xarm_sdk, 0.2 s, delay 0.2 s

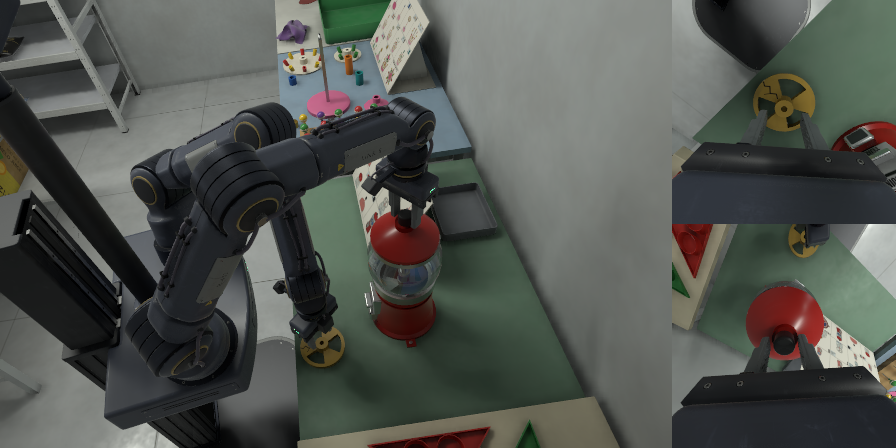R 531 -85 377, 0 0 -100, -51 86 0, 40. L 303 -116 68, 0 -1 -100, 82 57 0, 48. Base. Camera 299 -638 1050, 11 65 -75, 96 -27 -10
right.set_servo_cartesian([530.7, -85.5, 376.8, -179.9, -0.1, -149.4])
right.set_gripper_position(306)
left.set_servo_cartesian([303.3, -115.7, 67.7, -179.8, 0.3, 124.9])
left.set_gripper_position(368)
base.move(0.0, 0.0, 0.0)

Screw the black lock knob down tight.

right.set_servo_cartesian([530.5, -85.3, 376.5, -179.9, -0.2, -200.5])
left.set_servo_cartesian([303.2, -115.6, 67.8, -179.8, 0.3, 124.9])
base.move(-0.1, 0.0, 0.0)
